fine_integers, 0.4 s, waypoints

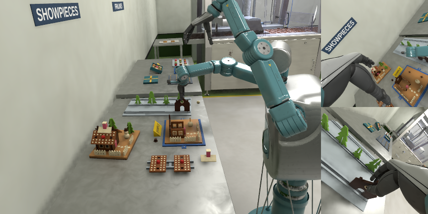R 665 -293 116, 0 0 -100, 20 -98 0, 16, tips 15 31 124, 21 62 125, 4 62 125. L 496 9 525, 6 0 -100, -100 0 -6, 96, tips 15 12 123, 21 -106 124, 4 -106 125. Base. Camera 278 1209 711, 31 -87 -39, -95 -31 -6
66500,-29312,11570,31225,3173,4,1589,1550,3134,12431,2093,6231,12546,407,6216,12515,49608,922,52454,-21903,21897,-656,9600,1518,1196,12311,2119,-10566,12424,410,-10620,12530,0,0,0

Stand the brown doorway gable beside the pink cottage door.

66501,-29312,11070,31259,3371,74,1577,1577,3261,12434,2094,6084,12546,412,6114,12510,49600,936,52458,-22012,21879,-569,9600,1518,1196,12311,2119,-10566,12424,410,-10620,12530,26,-24,0
